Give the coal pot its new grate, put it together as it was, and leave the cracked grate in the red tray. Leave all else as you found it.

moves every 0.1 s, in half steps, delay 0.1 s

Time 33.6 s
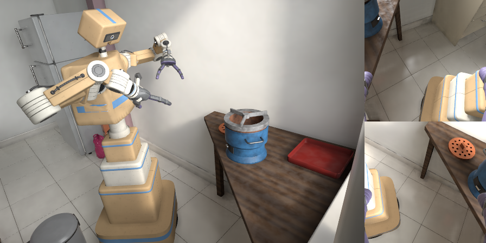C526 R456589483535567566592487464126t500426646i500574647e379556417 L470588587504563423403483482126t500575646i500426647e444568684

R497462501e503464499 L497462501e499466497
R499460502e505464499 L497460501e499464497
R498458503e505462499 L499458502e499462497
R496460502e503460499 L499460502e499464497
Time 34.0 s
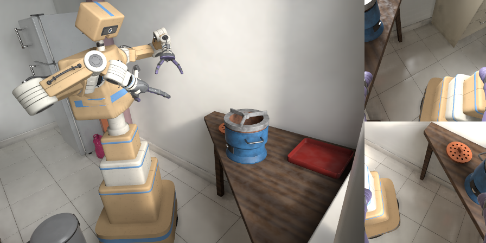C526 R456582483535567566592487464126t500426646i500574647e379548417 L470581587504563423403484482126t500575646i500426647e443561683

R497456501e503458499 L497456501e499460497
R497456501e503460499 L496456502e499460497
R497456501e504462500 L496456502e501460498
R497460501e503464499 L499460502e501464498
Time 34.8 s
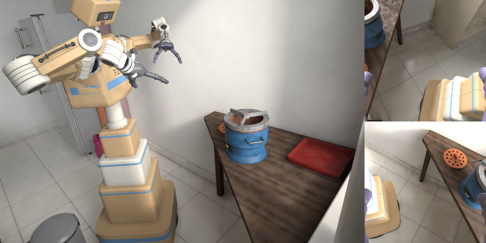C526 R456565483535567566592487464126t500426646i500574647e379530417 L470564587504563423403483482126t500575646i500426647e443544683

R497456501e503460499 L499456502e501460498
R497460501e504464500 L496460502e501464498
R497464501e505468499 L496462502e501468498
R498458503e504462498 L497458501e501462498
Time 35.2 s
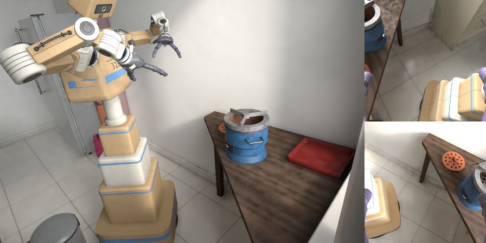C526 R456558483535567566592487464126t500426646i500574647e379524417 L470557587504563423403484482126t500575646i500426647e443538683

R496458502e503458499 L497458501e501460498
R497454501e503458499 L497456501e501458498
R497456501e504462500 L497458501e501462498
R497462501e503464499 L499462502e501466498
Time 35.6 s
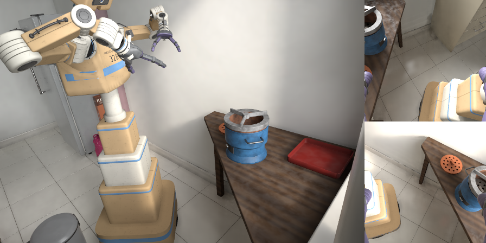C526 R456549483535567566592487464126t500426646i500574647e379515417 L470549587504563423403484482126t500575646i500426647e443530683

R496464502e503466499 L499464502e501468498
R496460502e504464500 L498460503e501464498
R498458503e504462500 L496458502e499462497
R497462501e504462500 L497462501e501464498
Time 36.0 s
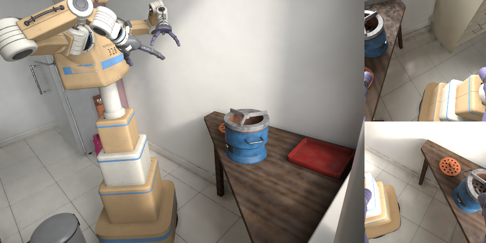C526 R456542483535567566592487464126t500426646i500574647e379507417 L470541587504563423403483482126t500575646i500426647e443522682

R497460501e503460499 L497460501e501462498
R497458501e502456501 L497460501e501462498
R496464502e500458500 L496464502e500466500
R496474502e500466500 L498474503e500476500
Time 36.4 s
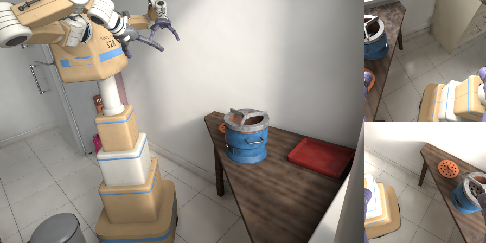C526 R456534483535567566592487464126t500426646i500574647e378498417 L470533587504563423403483482126t500575646i500426647e443514682

R497484501e503478499 L499482502e501486498
R497490501e503490499
L497496501
hold
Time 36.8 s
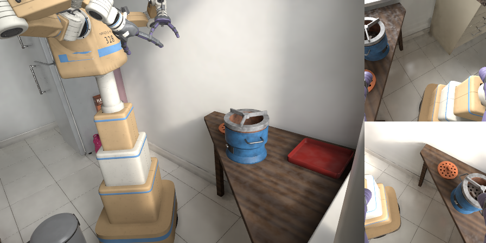C526 R456532483535567566592487464126t500426646i500574647e378493417 L470531587504563423403484482126t500575646i500426647e443510682

hold
hold
hold
B503496501
B507488503
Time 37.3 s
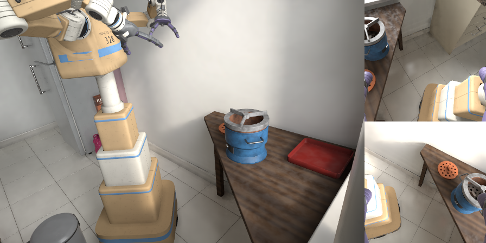C526 R456532483535567566592487464126t500426646i500574647e378493417 L470531587504563423403484482126t500575646i500426647e443511682

B513480504
B518472506
B523465508
B528457510
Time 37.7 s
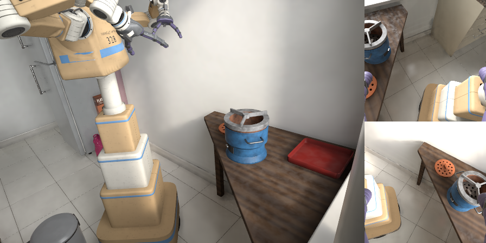C526 R463531475534567566593487465126t500426646i500574647e384493409 L475531579505563423403483480126t500575646i500426647e446511675

B532452510
B536446511
B538443512
B539441513
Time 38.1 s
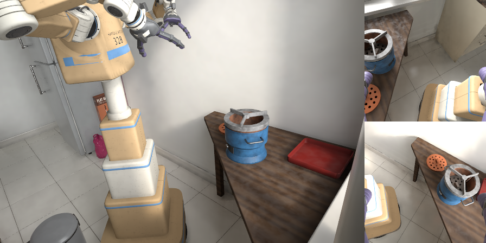C526 R478532456532567567594487468126t500426646i500574647e401493389 L487531560507563423404483477126t500575646i500426647e455511657

B540439514
B539440513
B538442513
B537444512
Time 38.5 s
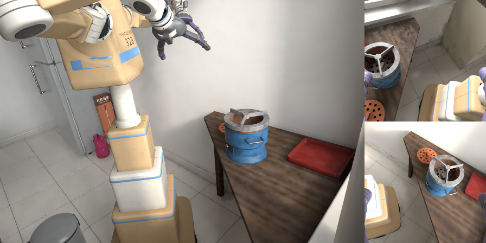C526 R497532433529566569595487472126t500426646i500574647e422493364 L502531538510564423405483474126t500575646i500426647e466511634

B535447512
R499498502 B530454510
B527460509
B522467507
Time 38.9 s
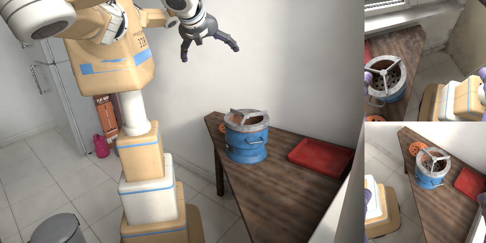C526 R514532415527566570596487475126t500426646i500574647e441493343 L516531520512564424406483471126t500575646i500426647e476511614

B517474506
B511483504
B506491502
hold
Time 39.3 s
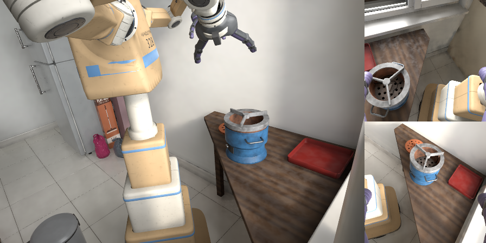C526 R521532407526566570596487477126t500426646i500574647e452493333 L522531512514563424406484469126t500575646i500426647e481511605

hold
hold
hold
R510520522t500502500i500498500
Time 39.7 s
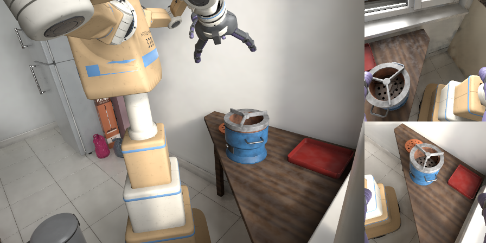C526 R521531408526567570596487477126t500426646i500574647e453493332 L522531513514563424406484469126t500575646i500426647e482511604

R518540548499502502500t500512500i500488500
R525556571498506503500
R530562578496508502500t500510499i500490499 L498498503
R530566583496508502500t500507499i500490499
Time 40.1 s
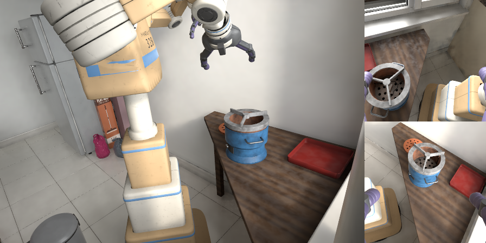C526 R526541418526567569596489474108t500437646i500562647e465502333 L522531512514564424406484469126t500575646i500426647e483511603

R528564582496506502500t500506500i500489500
R521552566t500505500i500488500e593620578
R516536547497506501500t500506500i500488500e569626583
R513530533499508502500t500507500i500488500e544588568
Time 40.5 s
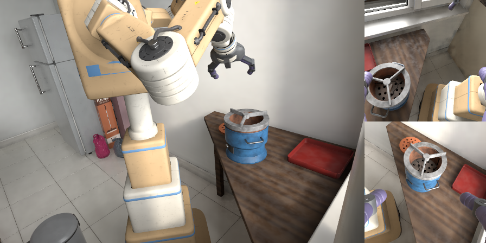C526 R532553433527569567596491472087t500445646i500549647e486523344 L522531513514563424406484469126t500575646i500426647e482511604

R511528532497506501500t500508500i500488500
R513532538496506502500t500508500i500488500
R522546557498508503500t500508500i500489500
R529558573497510505500t500508500i500495500e538526557 L497498501
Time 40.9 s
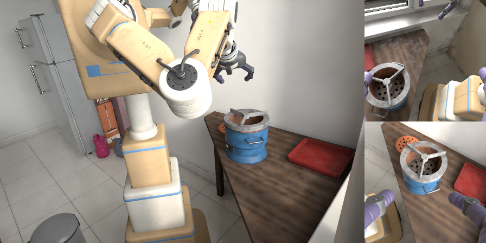C526 R536561441528570565594492468063t500455646i500534647e493536355 L522531513514563424406484469126t500575646i500426647e482511604

R531566581495510504500t500511500i500496500e538516557
R531568581495510504500t500512500e534524564
R531568581498510503500t500504499i500490498
R531568581498510503500t500501500i500499500
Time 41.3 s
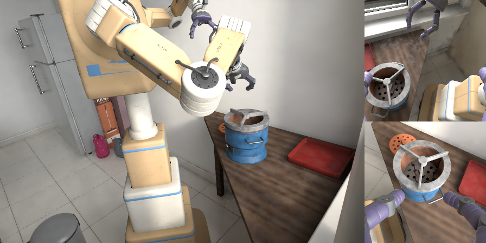C526 R543575458529573562592495462044t500468646i500529647e501541368 L522531513514563424406483469126t500575646i500426647e482510604

R532568579498510503500t500502500
R533570582498510503500
R532568579498510503500
R532568579498510503500
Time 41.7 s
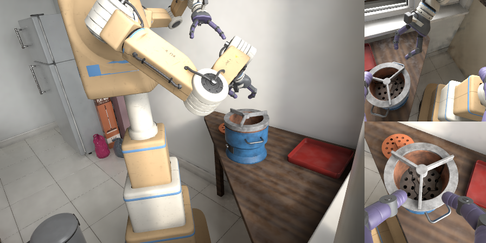C526 R550590475530575559590498457042t500470646i500528647e504549385 L522531513514563424406484469126t500575646i500426647e482511604

R533568578499508502500
R532564572500508500500
R526550557500506500500
R518536541
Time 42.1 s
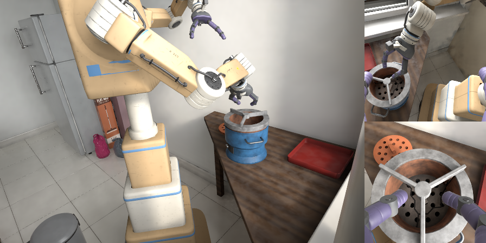C526 R556604491530577556588500452042t500470646i500529647e504552402 L522531513514563424406484469126t500575646i500426647e482511604

R509516519
hold
R500498496501502498500
hold
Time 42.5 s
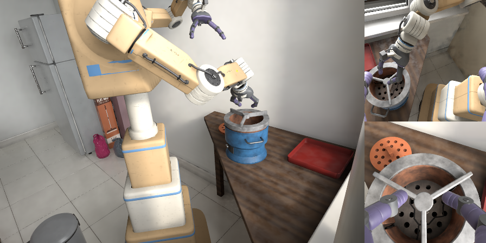C526 R558607495531577556588500452042t500470646i500529647e505552409 L522531513514563424406483469126t500575646i500426647e482511604

hold
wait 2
R498494496
R496492495
hold
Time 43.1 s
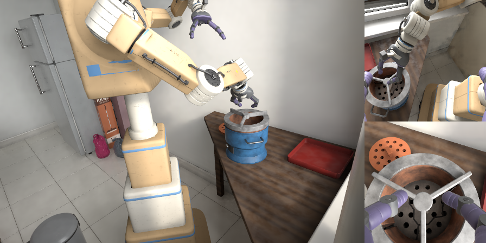C526 R559607495532577556587500451042t500470646i500529647e504552409 L522531513514563424406483469126t500575646i500426647e482511604

hold
R498500499
R498514499
R497530498e499500506
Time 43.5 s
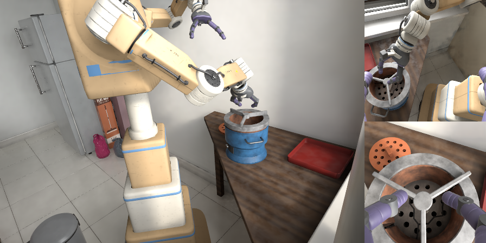C526 R558607495532577556587500451042t500470646i500529647e504552408 L522531513514563424406483469126t500575646i500426647e482511604

R497544498
R497548498
R496542500
R497532498
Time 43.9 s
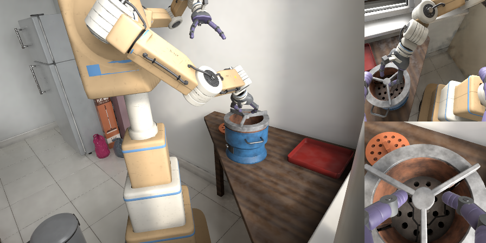C526 R558616495531577556587500451042t500470646i500529647e503553410 L522531513514563424406483469126t500575646i500426647e482511604

R498516496
hold
hold
hold
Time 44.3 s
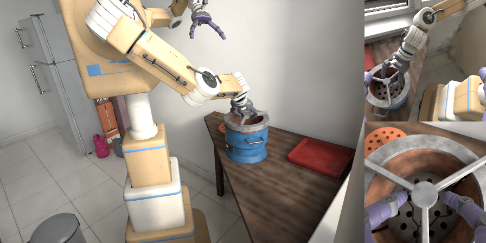C526 R558621495531577556587500451042t500470646i500529647e502554412 L522531513514563424406483469126t500575646i500426647e482511604

Rt500516501i500481500
Rt500525494i500464485
Rt500528489i500463482
Rt500532483i500463480
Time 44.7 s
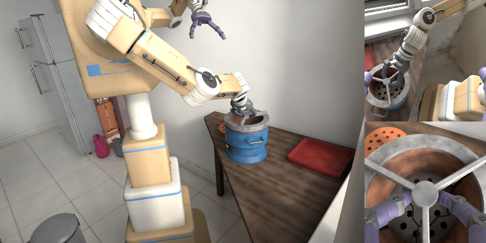C526 R558621495531577556587500451025t500478647i500520647e502554412 L522531513514563424406483469126t500575646i500426647e482511604

Ri500464480
hold
hold
hold
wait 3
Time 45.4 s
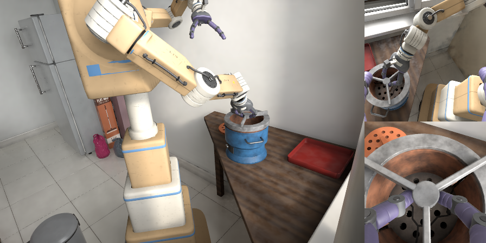C526 R558621495532577556587500451024t500480646i500521646e502554412 L522531513514563424406483469126t500575646i500426647e482511604

R497494498
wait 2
R497476498
R496456495
R500436481502502501500
R499430462502506501500
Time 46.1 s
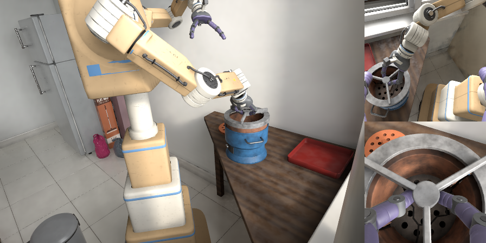C526 R558616495532577556587500451024t500480646i500521646e502554410 L522531513514563424406483469126t500575646i500426647e482511604

R500444433500510500500e503496437
R499464407500514500500e493502421
R501482389500518500500e481506414
R500490386500520500500e473506416
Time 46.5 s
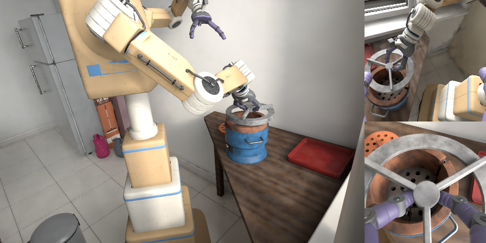C526 R558606480536577553583500444024t500480645i500521646e502554398 L522531513514563424406483469126t500575646i500426647e482511604

R501494389500522500500e468504421
R500496391500524500500e465500426
R500502391500526500500e463498429
R500508391500526500500e459496432
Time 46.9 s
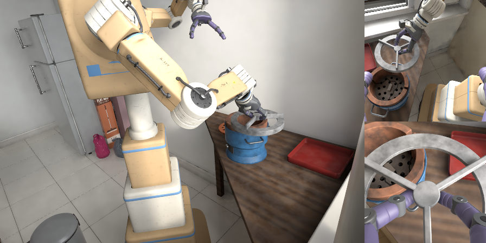C526 R559606457544577547573500431024t500480645i500521646e495556381 L522531513514563424406483469126t500575646i500426647e482511604

R498522397500526500500e457498442
R501534401500526500500e455500450
R498552413500526500500e457506467
R500568426501526498500e459514483
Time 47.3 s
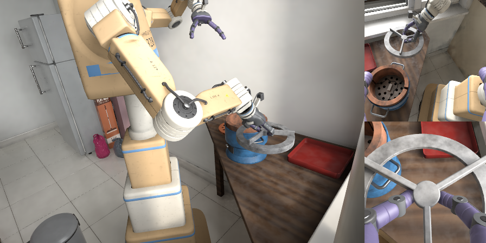C526 R560613435552577538559501419024t500480645i500521646e486555368 L522531513514563424406483469126t500575646i500426647e482511604

R498582445499526497500e466522506
R497592461498524499500e476530525
R494602478500524500500e482536545
R493606491500522500500e490540559
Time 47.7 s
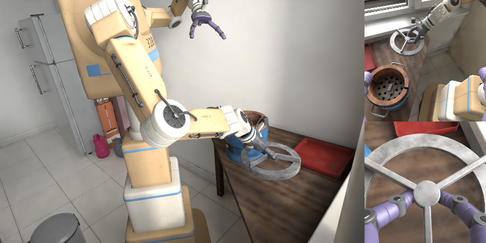C526 R560631424558577528543501410024t500480645i500521646e478559367 L522531513514563424406484469126t500575646i500426647e482510604

R494604499498520499500e499538572
R494602503498516499500e508534584
R497590505499512497500e516524586
R495574504500508500500
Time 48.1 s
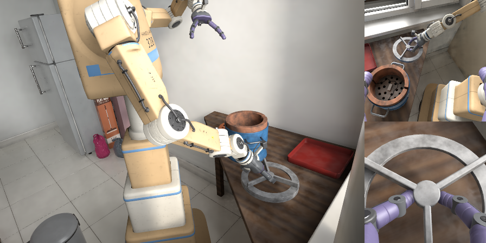C526 R560654423561577520531500405024t500481645i500521646e478567381 L522531513514563424406484469126t500575646i500426647e482511604

R496550502500504500500
R496530502
R496512502
hold
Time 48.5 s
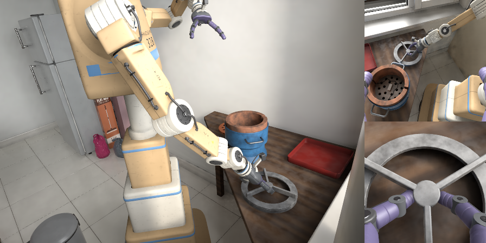C526 R560664424562576519529500404024t500481645i500521646e481569394 L522531513514563424406484469126t500575646i500426647e482511604

hold
hold
hold
L499498497499498502500
L500498496497494505500
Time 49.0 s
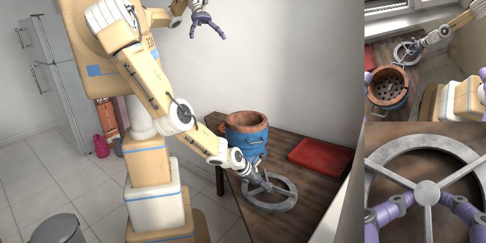C526 R560664424562576518529500404024t500481645i500521646e482569396 L522531513514563424406483469126t500575646i500426647e482511604

L504498493497488510500
L508496491494484515500
L513496487492480518500
L516498484488474523500
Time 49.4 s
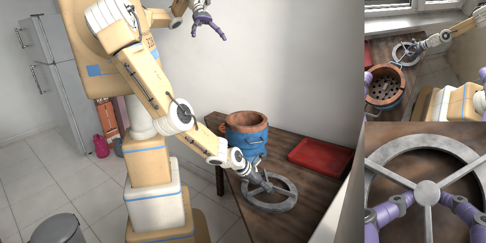C526 R560664424562577518529500404024t500481645i500521646e482569396 L524531511515562423411474462126t500575646i500426647e483511603

L517498482486470527500
L520498482483466532500
L523498481481464535500
L527498479478460541500
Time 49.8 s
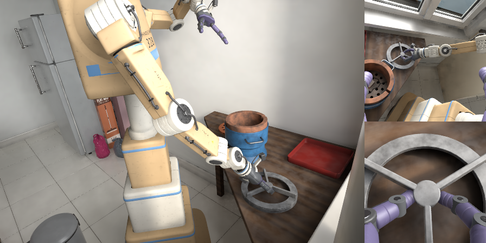C526 R560664424562577518529500404024t500481645i500521646e481569395 L528531508520557421429453448126t500575646i500426647e484514602

L529498478474456545500
L532498477471452548500
L534500478468450553500
L537502477465448559500
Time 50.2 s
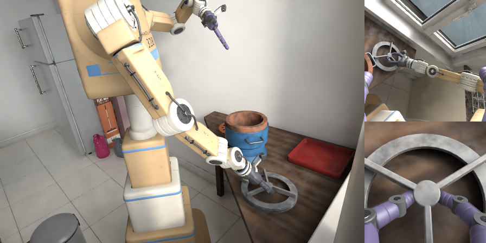C526 R560664424562577518529500404024t500481645i500521646e481569395 L536531503528550418469424443126t500575646i500426647e486519599

L537504480462446564500
L539504481458444568500
L541504482453442572500
L541508485449442574500
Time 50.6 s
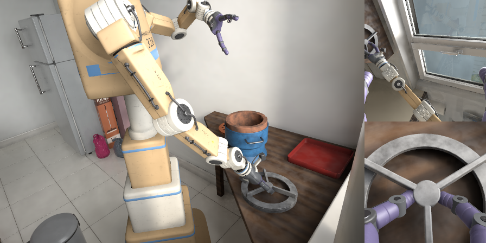C526 R560664424562577518529500404024t500481645i500521646e481569395 L544532500538542418528410467126t500575646i500426647e488525595

L543512486444440579500
L545516492441440579500e499538478
L543518495439440580500e496536479
L540524498435438582500e495540476
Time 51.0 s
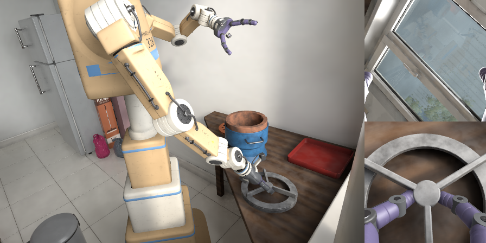C526 R560664424562577518529500404024t500481645i500521646e481569395 L555535497551535421576439522126t500575646i500426647e488534591

L540528503429436584500e493544473
L538534506428436583500e491544472
L537538508425436583500e490542471
L532544512423438580500e490538471
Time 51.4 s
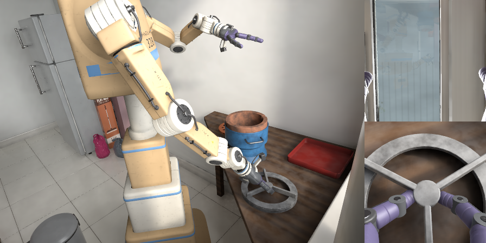C526 R560664424562577518529500404024t500481645i500521646e481569395 L564542499565532431570511571126t500575646i500426647e486542586

L529550515420436580500e485542470
L522554518420434576500e483540469
L518556520422434572500e483538469
L513562522420432571500e482536471
